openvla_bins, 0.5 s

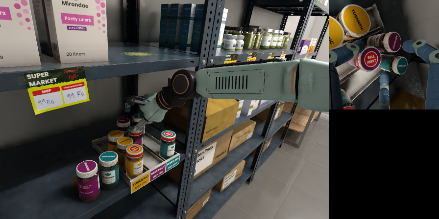R -104 36 643, -66 40 63, 23 -69 68, 69, tips 0 -43 147, 36 21 147, -37 22 146. Base. Camera 1295, 8 -91 -40

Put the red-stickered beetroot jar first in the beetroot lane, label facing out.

124 140 135 128 126 129 124 128 128 128 128 128 128 128 128 128 128 128 128
